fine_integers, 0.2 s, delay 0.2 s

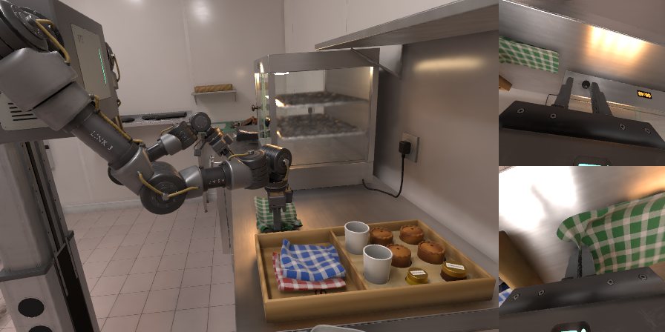R 567 -79 13, 1 6 -100, 20 98 6, 4. L 506 232 122, 59 -7 -81, 12 99 0, 33. Base. Camera 362 -861 456, 16 94 -30, 98 -19 -7
56707,-7926,1323,3103,31161,881,377,50565,23182,12179,1464,25066,-460,3269,0,0,0

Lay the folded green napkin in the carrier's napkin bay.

56620,-8567,2766,3039,30787,396,0,50629,23186,12140,1463,25073,-461,3269,0,0,0
